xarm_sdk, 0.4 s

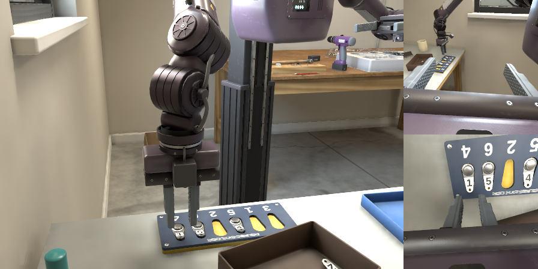R 453 -610 56, 0 0 -100, 36 93 0, 24. L 319 59 325, -13 -99 -7, -99 13 -8, 110. Base. Camera 896 -861 378, -79 52 -33, 55 84 0
right.set_servo_cartesian([453.4, -609.6, 56.3, -179.9, -0.1, 158.6])
right.set_gripper_position(189)
left.set_servo_cartesian([318.8, 59.1, 325.1, -133.0, -84.0, -144.5])
left.set_gripper_position(850)
base.move(0.0, 0.0, 0.0)

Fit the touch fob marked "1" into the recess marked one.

right.set_servo_cartesian([453.0, -609.1, 48.8, -179.9, 0.0, 158.7])
left.set_servo_cartesian([318.8, 60.0, 324.9, -132.1, -84.0, -145.5])
